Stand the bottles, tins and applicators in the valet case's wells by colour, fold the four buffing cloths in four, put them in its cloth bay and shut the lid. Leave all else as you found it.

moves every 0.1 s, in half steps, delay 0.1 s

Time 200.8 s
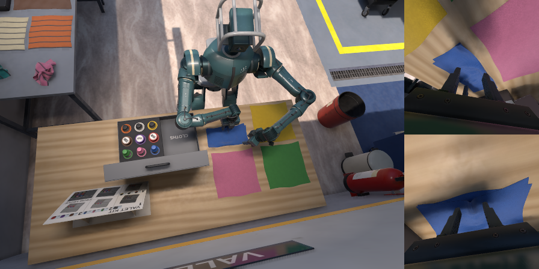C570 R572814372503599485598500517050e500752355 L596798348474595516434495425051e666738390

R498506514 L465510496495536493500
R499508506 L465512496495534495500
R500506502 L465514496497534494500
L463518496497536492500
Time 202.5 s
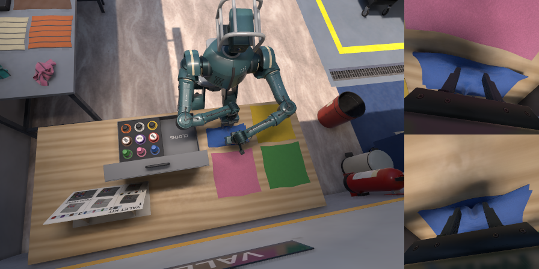C570 R571816374503599484598500517050e500755355 L576814349499598519401502483051e640744376

R500516500 L500526496
R500512500 L502520496
R498510500 L502516496
hold
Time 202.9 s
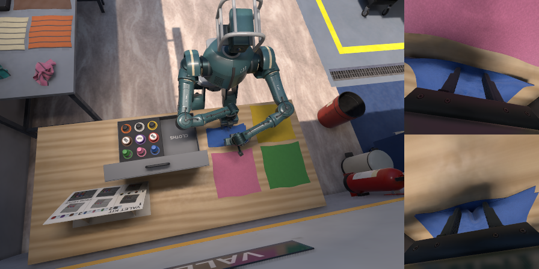C570 R571819374503599484598500517050e500756356 L577819348498598519401502484051e639747376

L500504500
hold
hold
R500506500500500500494 L500504500500500500493
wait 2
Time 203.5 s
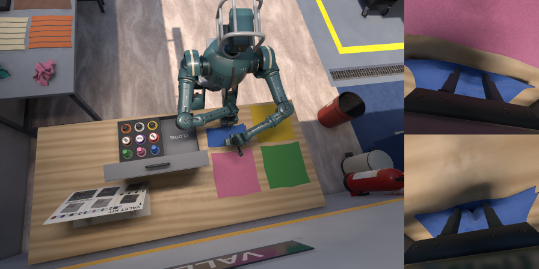C570 R571819374503599483598500517044e500756356 L576820348498598518401501484045e639747376

hold
R498506500500500500494 L500504500500500500494
hold
hold
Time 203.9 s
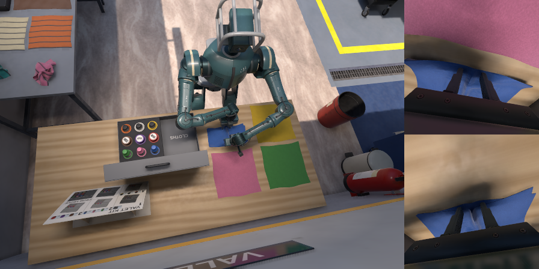C570 R571819374503598483598500517038e500756356 L576820348498598518401501484038e639747376

hold
R500506500502500502493 L500504500500500500494
hold
R500506500500500500500
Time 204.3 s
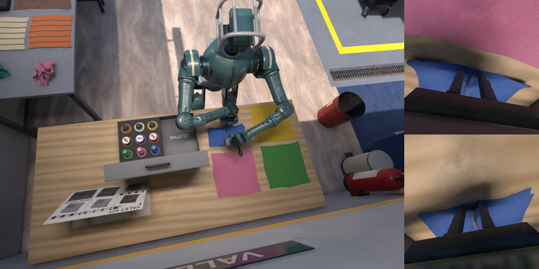C570 R571819374503599483598500517031e500756356 L576820348498598518401501484033e639747376

hold
R498506500500500500494 L502504500502500500493
hold
L500504502500500500500
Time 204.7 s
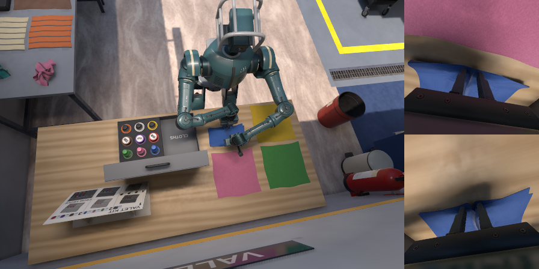C570 R571819374503598483598500517026e500756356 L576820347498598519401501484026e639747376

hold
R500506500502500500494 L502504500500500500494
hold
L502504500
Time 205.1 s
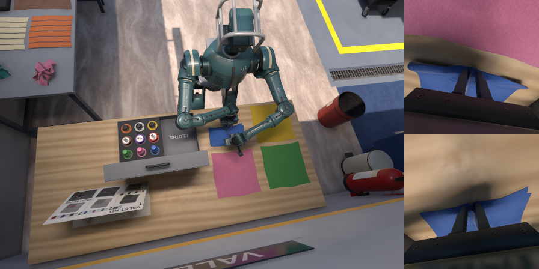C570 R571819374503599483598500517020e500756356 L576820348498598518401501484020e639747376

R498506500500500502500
R498506500500500502493 L502504500500500500493
hold
hold
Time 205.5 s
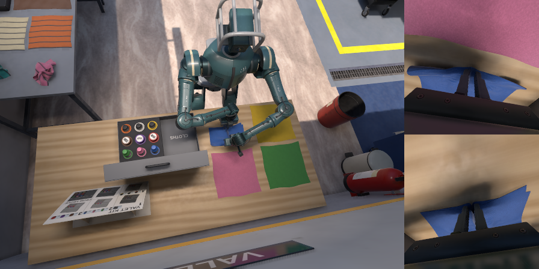C570 R571819374503599483598500517014e500756356 L576820348498598518401501484014e640747376

hold
R500506500500500500495 L502504500502500498495
hold
R498506500500500500497 L502504500500500500497
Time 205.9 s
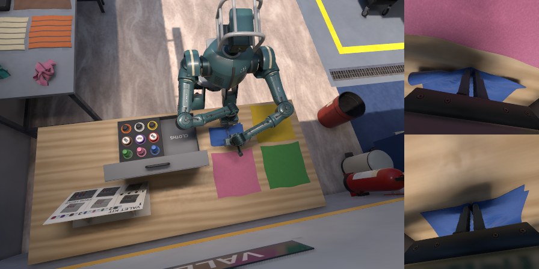C570 R571819374503598483598500518008e500756356 L576819348499598518401502484010e639747376

hold
R498506500502500502497 L502504500500500500497
hold
hold
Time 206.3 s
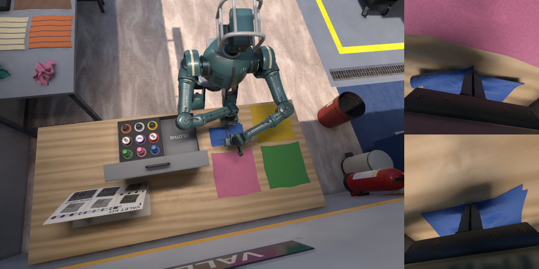C570 R571819374503599483598500518002e500756356 L576820348498598518401501484002e639747376

R498506500500500500504
hold
L502504498500500498504
hold
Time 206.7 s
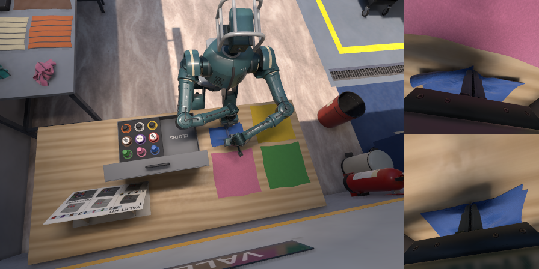C570 R571819373503598483598500518002e500756356 L576820348498598518401501484003e639747376

hold
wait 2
R498496500 L502494500
R498482502 L502480500
R500464502e502474496 L502462498e506474501
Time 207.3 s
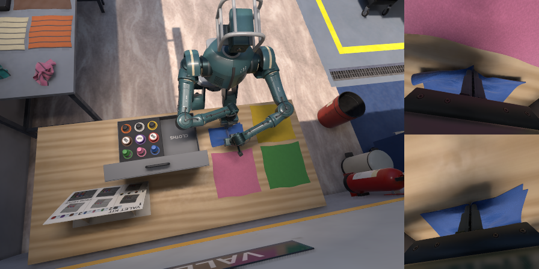C570 R571817373503599483598500517002e500755356 L576818348499598518401502484002e640746376

R500450502 L500450498e504466500
R500446500 L500446500
R500446500 L500446502
R500444500 L500444500
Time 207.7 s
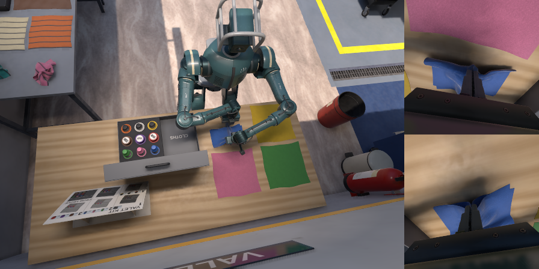C570 R571806374503599483598500518002e500749355 L576807348499598518401502484002e641740376

R500446500 L498444500
R500446500 L498446500
R502446500 L500446500
R502446500 L500446500e502468504
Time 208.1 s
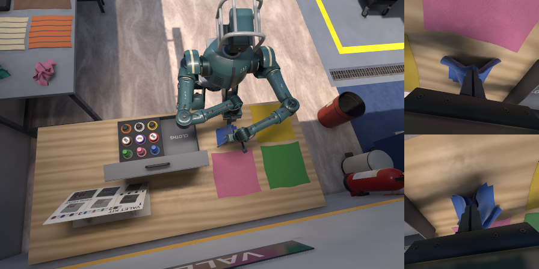C570 R571795374503599483598500518002e500743354 L576795348499598518401502484002e641735376

R502446498 L500446500500500502500e502468504
R500446496 L500446500e502474504
R500448496 L502446498e500474504
R502448496 L502446496
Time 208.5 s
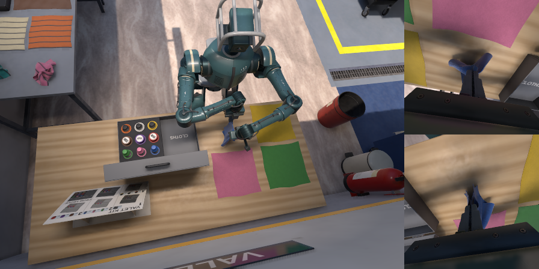C570 R571783373503599483598500517002e500737354 L577784347498598518401501484002e641728377

R502446496e500464502 L499446494
R502446496e497450504 L500446496
R501448494e497442508 L500448496
R502460496e497460506 L502460496
